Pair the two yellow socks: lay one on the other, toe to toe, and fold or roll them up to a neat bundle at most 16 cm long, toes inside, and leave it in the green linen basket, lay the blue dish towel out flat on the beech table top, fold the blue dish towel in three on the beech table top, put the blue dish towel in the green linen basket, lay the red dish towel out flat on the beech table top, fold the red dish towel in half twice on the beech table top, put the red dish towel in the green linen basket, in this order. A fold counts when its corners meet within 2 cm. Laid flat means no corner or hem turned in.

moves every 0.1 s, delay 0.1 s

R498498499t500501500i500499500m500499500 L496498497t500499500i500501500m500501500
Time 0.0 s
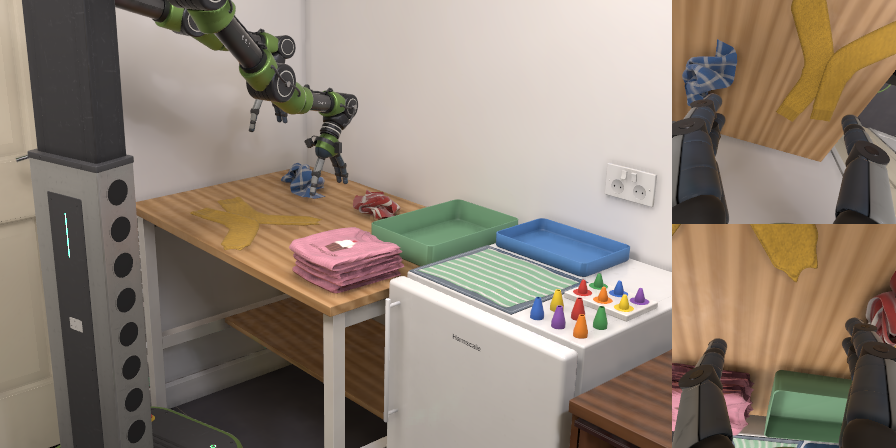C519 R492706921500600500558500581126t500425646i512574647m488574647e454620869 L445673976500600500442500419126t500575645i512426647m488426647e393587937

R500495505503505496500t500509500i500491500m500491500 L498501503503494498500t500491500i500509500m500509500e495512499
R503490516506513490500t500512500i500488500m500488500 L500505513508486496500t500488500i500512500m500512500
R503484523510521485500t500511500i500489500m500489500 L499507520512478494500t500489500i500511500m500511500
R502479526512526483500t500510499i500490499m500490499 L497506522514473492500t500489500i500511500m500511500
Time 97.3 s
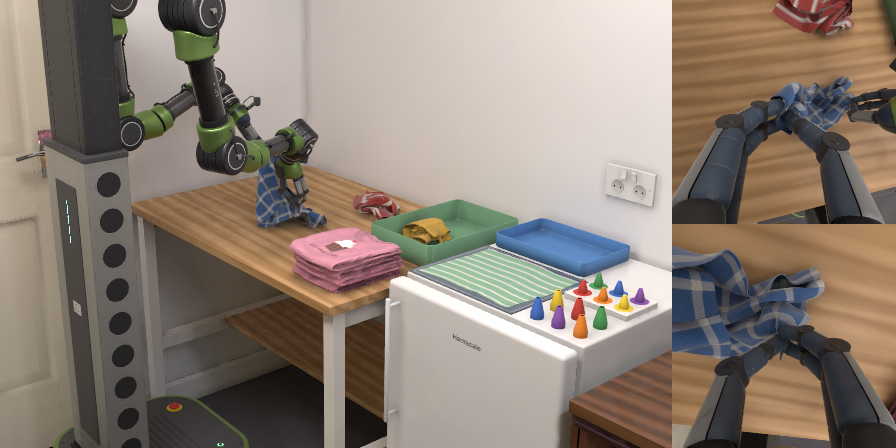C519 R471716922520596517580494440000t500495644i512504646m488506646e423660830 L440685961545586522541502409000t500504646i512492647m488493647e350662908

R543431479514509486500 L520476512503490505500
R543432478515509487500 L518473512504491497500
R543432477515509488500 L516470513505491490500
R543432476515509489500 L515469512506492486500
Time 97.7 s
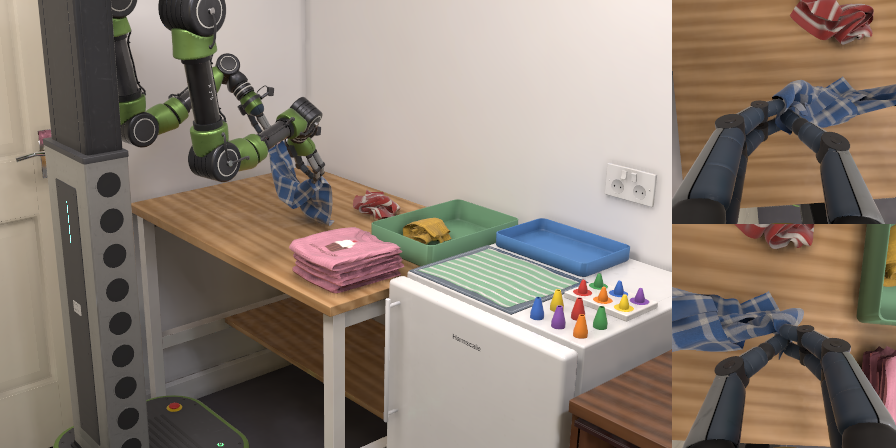C519 R485694916537588530572493431000t500495644i512504646m488506646e420661824 L447677965539588529550507414000t500504646i512492648m488493647e356661913

R543432476515509489500 L515467513506492484500
R543433477515508489500 L515467513506492483500
R541437478514508490500 L515468513506493483500
R530454484510506493500t500529480 L510477509505495488500
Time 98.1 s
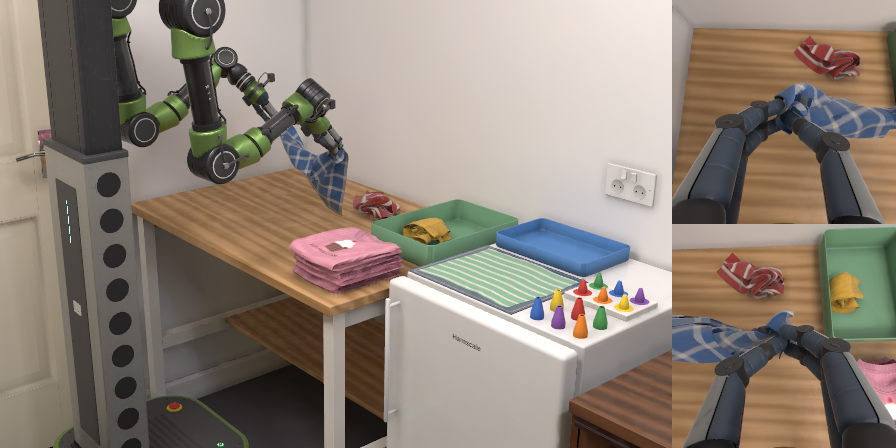C519 R500672909549577540565498424000t500495644i512504646m488506646e422661823 L452667970550578538558502419000t500504646i512492647m488493647e355661912

L505487505503497493500
hold
hold
R499498499500500499500
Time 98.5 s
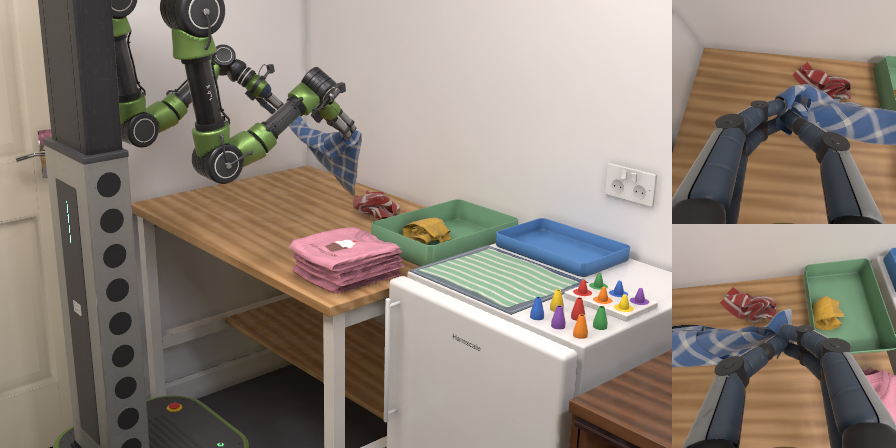C519 R506663906554572542562500421000t500495644i512504646m488505646e423661823 L455662972555572542561500421000t500504646i512492647m488493647e355661912

R499499499
hold
hold
hold
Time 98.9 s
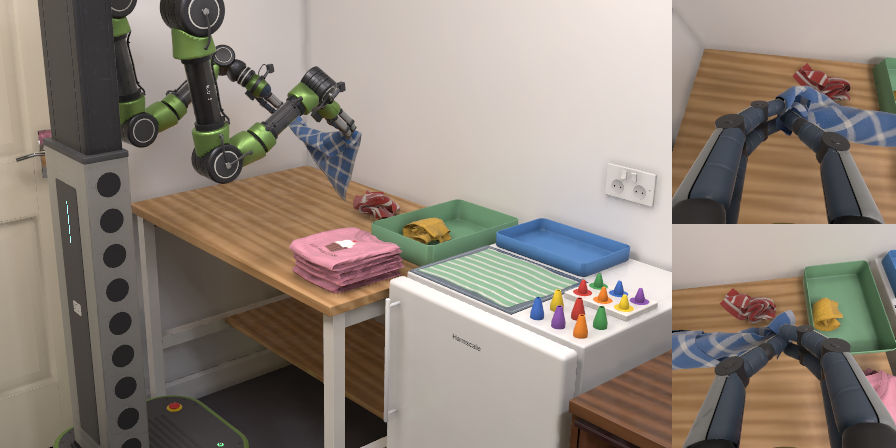C519 R506663906555572542562499421000t500495644i512504646m488505646e423661823 L455662972555572543561500421000t500504646i512492647m488493647e355661912

L499499498
hold
hold
L499500499
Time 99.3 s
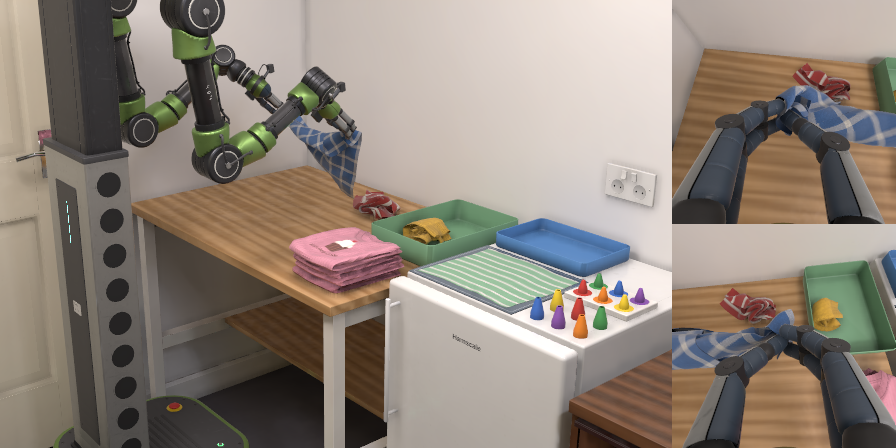C519 R506663906555572542562499421000t500495644i512504646m488505646e423661823 L455662972555572543561500421000t500504646i512492647m488493647e355661912

hold
hold
hold
hold
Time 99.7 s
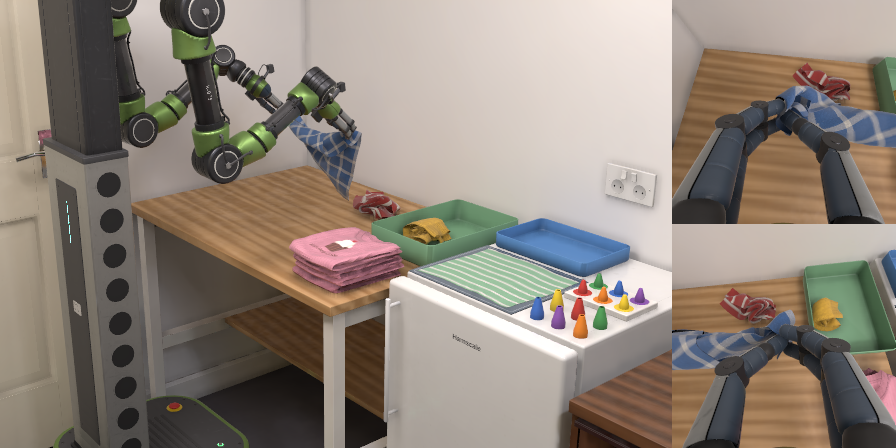C519 R506663906555572542562499421000t500495644i512504646m488505646e423661823 L455662972555572543561500421000t500504646i512492647m488493647e355661912

hold
hold
hold
hold
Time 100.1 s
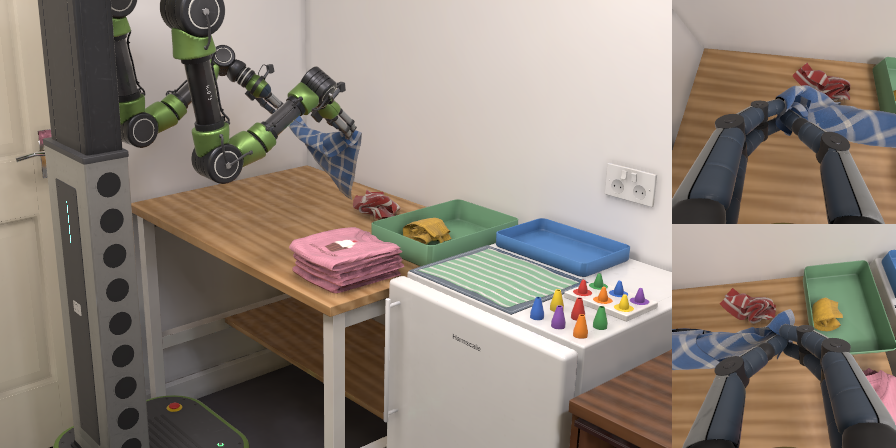C519 R506663906555572542562499421000t500495644i512504646m488505646e423661823 L455662972555572543561500421000t500504646i512492647m488493647e355661912

hold
hold
hold
hold
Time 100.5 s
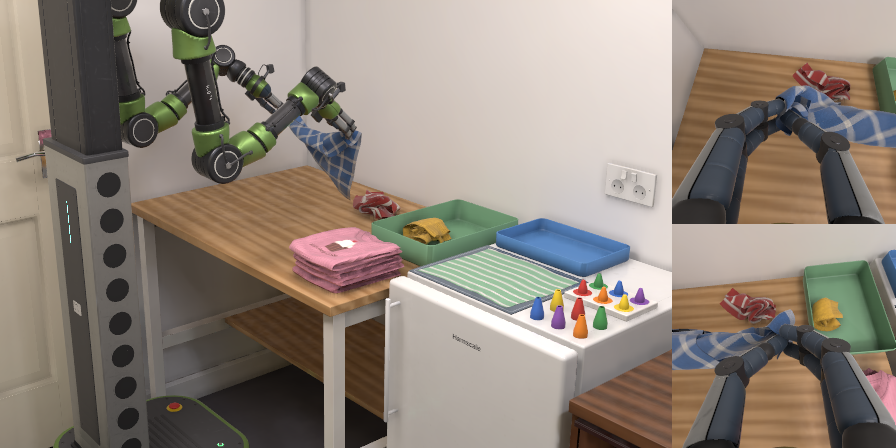C519 R506663906555572542562499421000t500495644i512504646m488505646e423661823 L455662972555572543561500421000t500504646i512492647m488493647e355661912

hold
hold
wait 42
R488519495498500503500 L487520496498500503500
R477539491496500506500 L475541492496500506500
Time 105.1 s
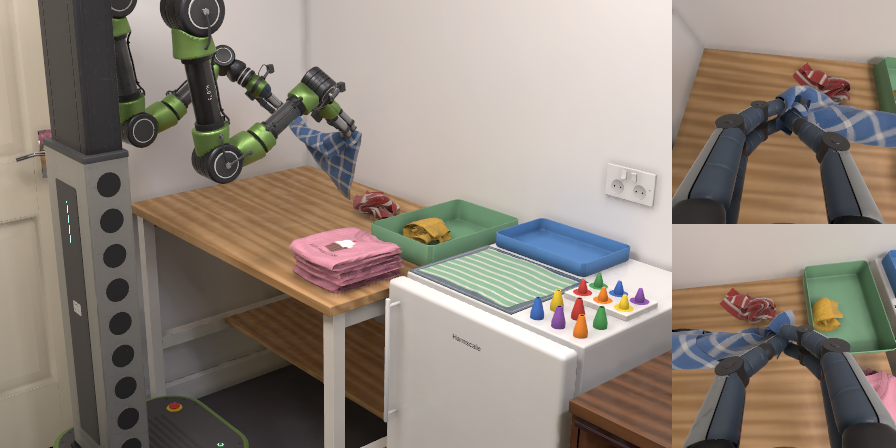C519 R505664906554573542562500421000t500495644i512504646m488505646e422661823 L454663972554573542561500421000t500504646i512492647m488493647e354661911

R467556487494500509500 L465558488493500509500
R463561485493500510500 L461563486492499510500
R460563483492500510500 L460565483491499511500
R460563481492501510500 L459564481492500511500
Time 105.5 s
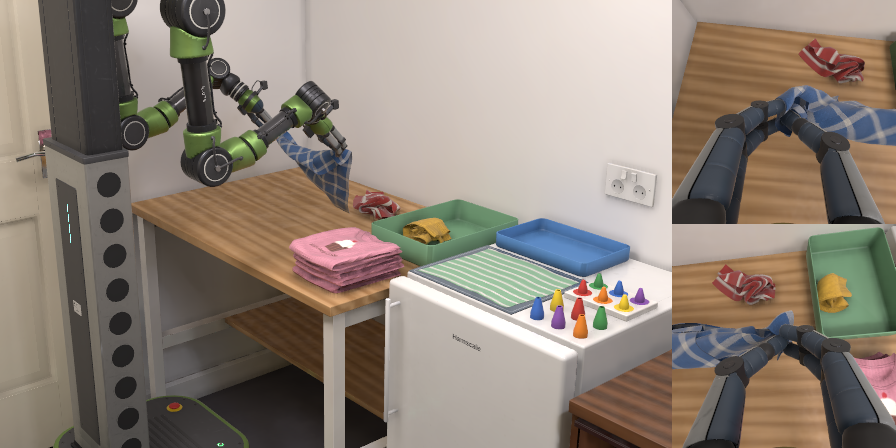C519 R496681902547580537562500421000t500495644i512504646m488505646e413662817 L444680968547580537562500421000t500504646i512492647m488493647e346662904

R458563478492500510500 L458563478492500510500
R457561475493500509500 L457561475493500509500
R455559472494500508500 L455559473494500508500
R455556471494500508500 L455556471495500507500
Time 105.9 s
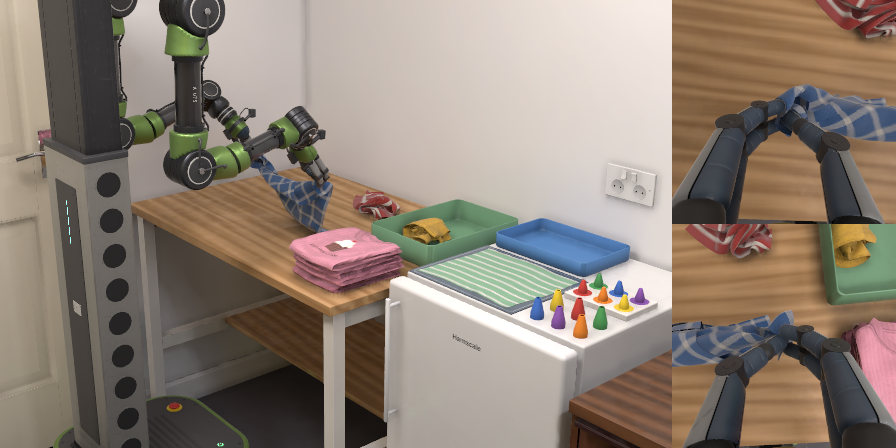C519 R482701895539587530562500421000t500495644i512504646m488505646e404661809 L431701961538587530561500421000t500504646i512492647m488493647e337661895

R456551471495500506500 L457550471496499507500
R459545472496500505500 L459545471498499507500
R462538473497500504500 L463537472500499507500
R465532473 L465533473502499507500
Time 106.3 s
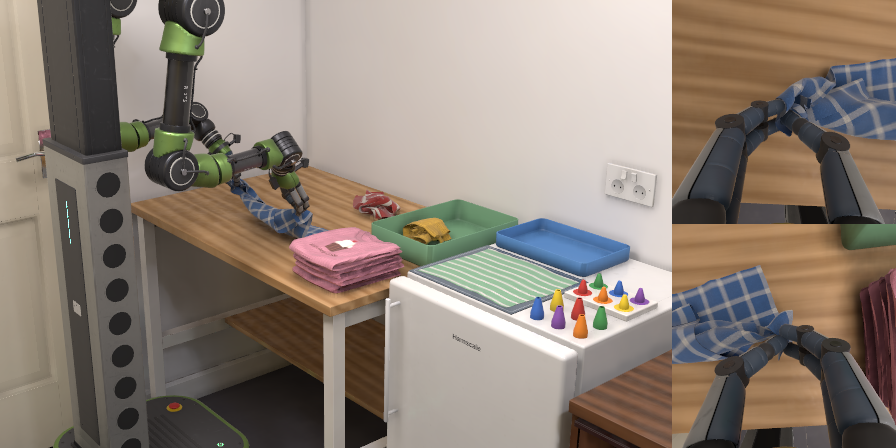C519 R469718886533591525562500421000t500495644i512504646m488505646e395659801 L417718952531591527562502421000t500504646i512492647m488493647e330659886

R466529473499500502500 L466529473503499507500
R466527473499500502500 L466527473503499507500
R466527474 L466526473503498507500
R468525475499500501500 L468525475503498506500
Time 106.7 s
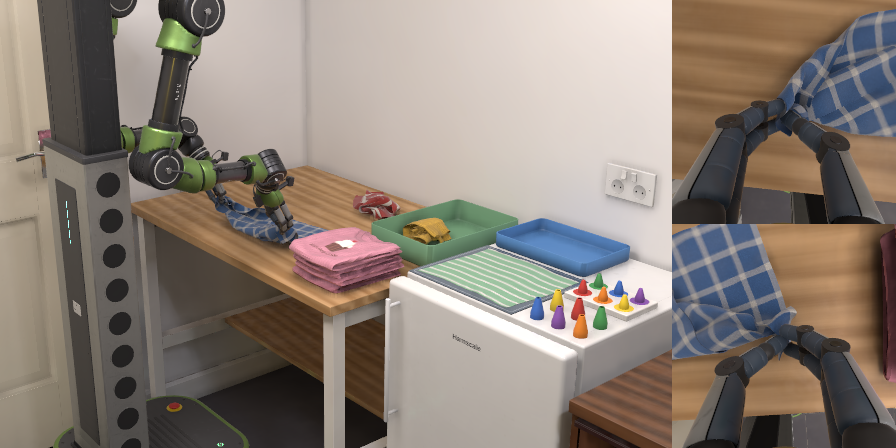C519 R458727877530592524561500421000t500495644i512504646m488505646e388656794 L406727943524593529562509422000t500504646i512492647m488493647e322656879

R477518482 L477518482503499504500
R487510490
L495504496
hold
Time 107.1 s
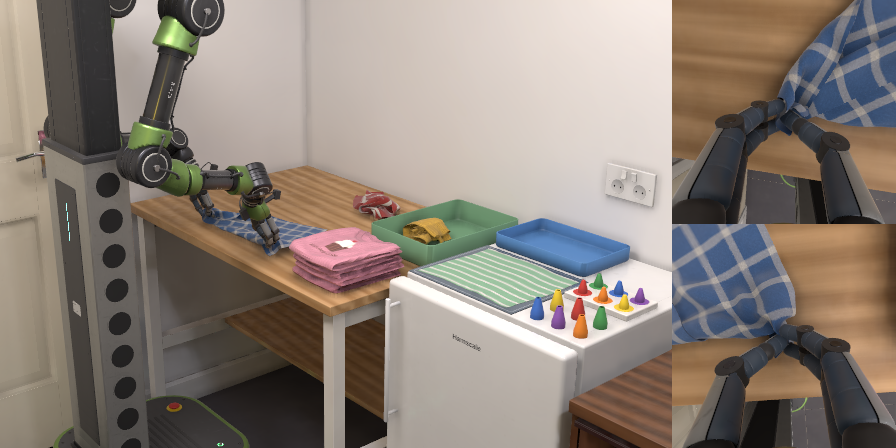C519 R450733872530592523562500421000t500495644i512504646m488505646e384653790 L399733938520593532563513423000t500504646i512492647m488493647e317654877

hold
hold
hold
hold
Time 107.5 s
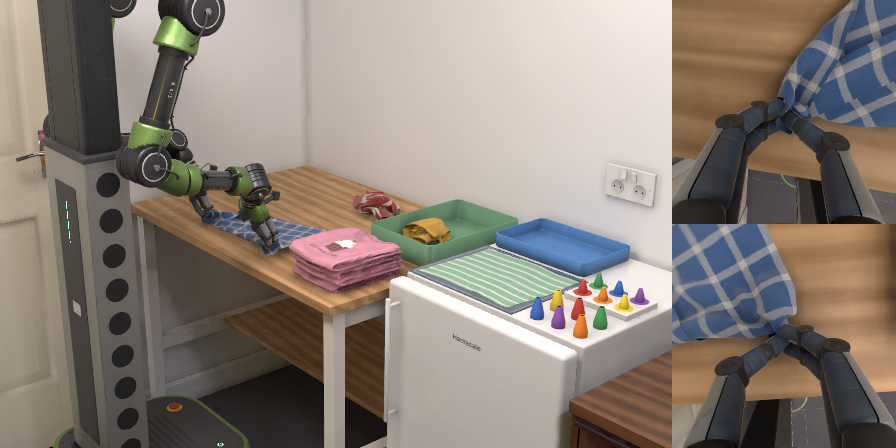C519 R450733872530593523562500421000t500495644i512504646m488505646e384653790 L398733938519593532563514423000t500504646i512492647m488493647e317654877

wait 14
Lt500467477i500527484m500527485
Lt500478485i500519489m500518490
Lt500500496i500501497m500500497
Lt500516499i500488499m500488499
Lt500518500i500486500m500485500
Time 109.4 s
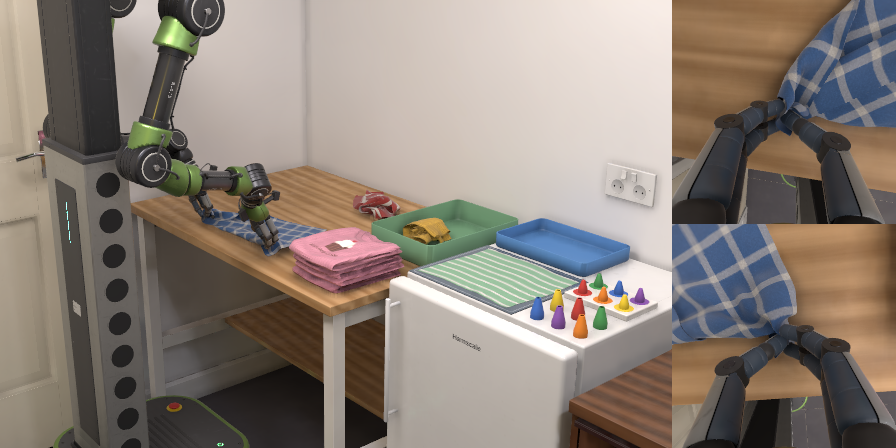C519 R450733872530593523562500421000t500495644i512504646m488505646e384653790 L398733938519593532563514423000t500507644i512491646m488492645e317654877

Lt500518502i500485501m500484501
Lt500508501i500493501m500493501
Lt500502500i500498500
Lt500499500i500501500
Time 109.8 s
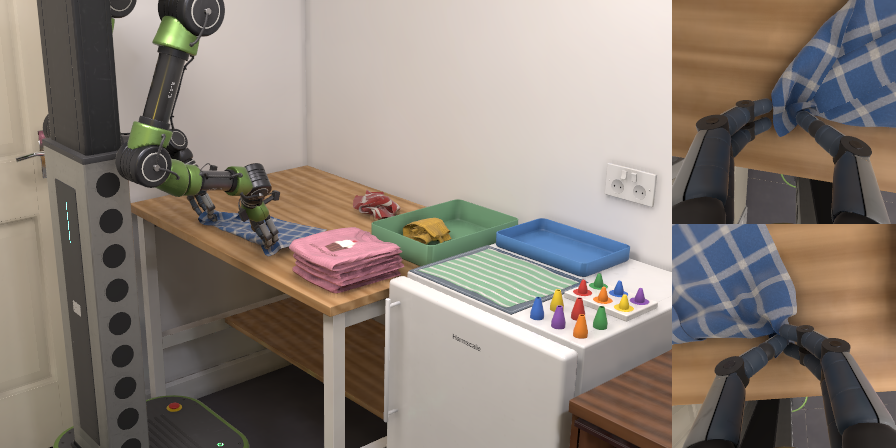C519 R450733872530593523562500421000t500495644i512504646m488505646e384653790 L398733938519593532563514423028t500523645i512478647m488478647e317654877

Lt500497499i500503499m500502499
Lt500493498i500506498m500505498
L499498501t500491497i500507498m500507498
L499493503500500501500t500494498m500505499
L504477506500499505500t500498500i500502500m500502500
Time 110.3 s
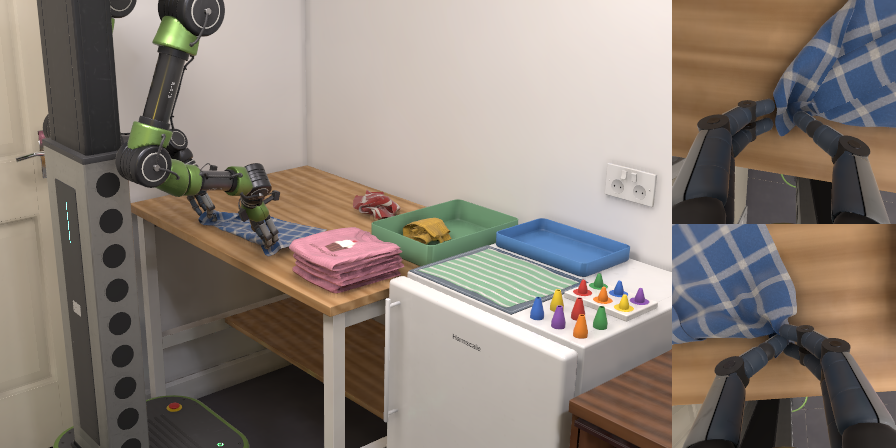C519 R450733872530593523562500421000t500495644i512504646m488505646e384653790 L398733938519593532563514423016t500516643i512484645m488483645e317654876

L513462507500498509500t500507503i500495502m500495502
L530459501499497507500
L545466493497496503500t500506502
L555477484497496498500
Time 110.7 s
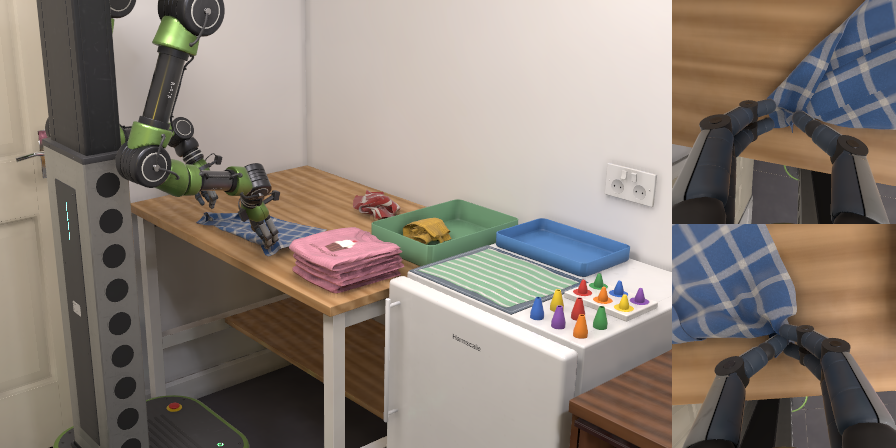C519 R450733872530593523562500421000t500495644i512504646m488505646e384653790 L403723939512594532563518425023t500521645i512481647m488480647e319656884

L561484479496497495500
L562488477496497494500
L563489476496497493500
L563490476496497493500
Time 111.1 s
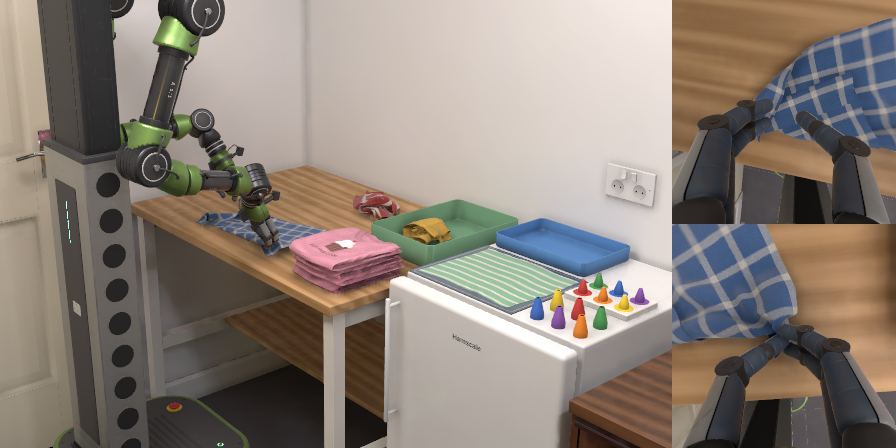C519 R450733872530593523562500421000t500495644i512504646m488505646e384653790 L423717933515594529567512427025t500522646i512480647m488479647e326660895

L563490476497497493500
L563490477497497493500
L562490476496497493500
L562489477496497493500
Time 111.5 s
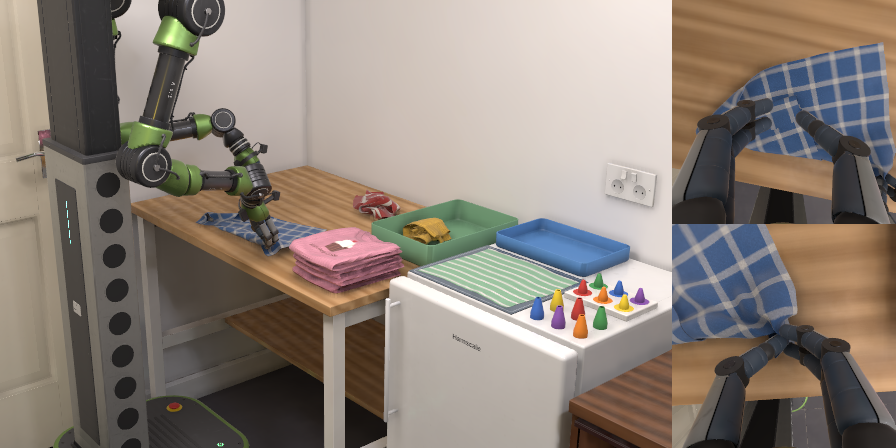C519 R450733872530593523562500421000t500495644i512504646m488505646e384653790 L443714926520594527570505429026t500522646i512480647m488479647e338662902

L562489476496497493500
L562489476497497493500
L559490477497498493500
L542492484
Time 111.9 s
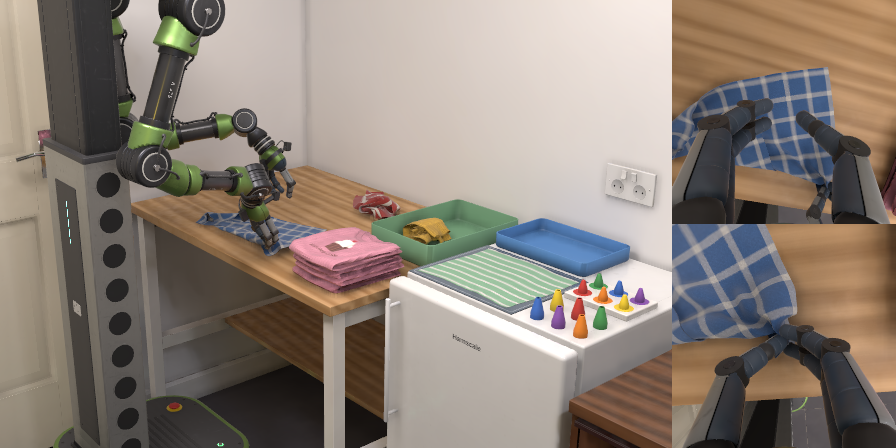C519 R450733872530593523562500421000t500495644i512504646m488505646e384653790 L464711918526593524573498432026t500522646i512480647m488479647e353662904

L523495491
L508498496499500498500
hold
L499499499
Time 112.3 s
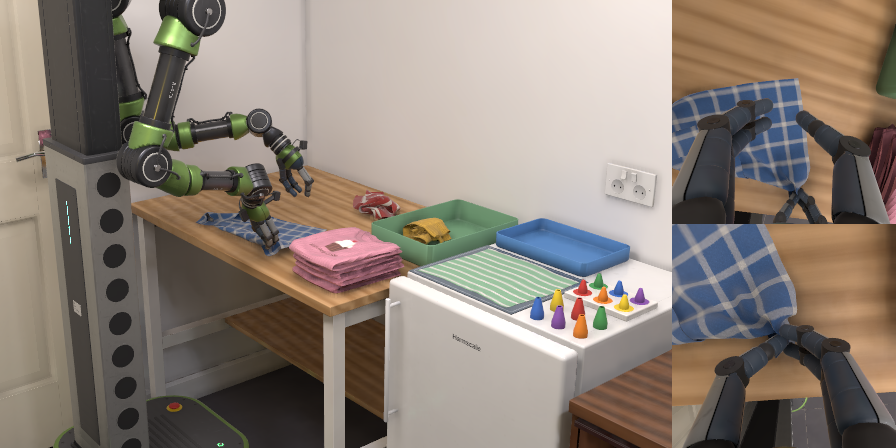C519 R451733872530593523562500421000t500495644i512504646m488505646e384653790 L472710915529593523573494432026t500522646i512480647m488479647e357661905

hold
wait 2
L499499501
hold
hold
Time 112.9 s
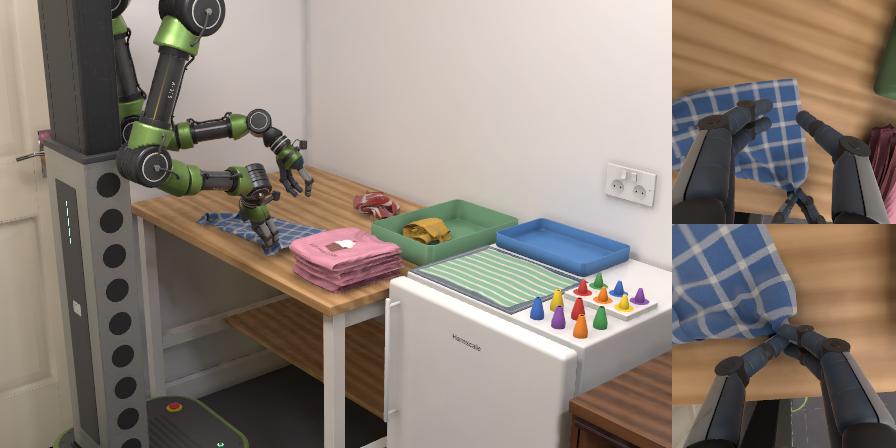C519 R451733872530593523562500421000t500495644i512504646m488505646e384653790 L472710915529593523573493432026t500522646i512480647m488479647e357661905

hold
hold
L505515505494495506500t500502500i500497500m500498500
L512531510488490512500
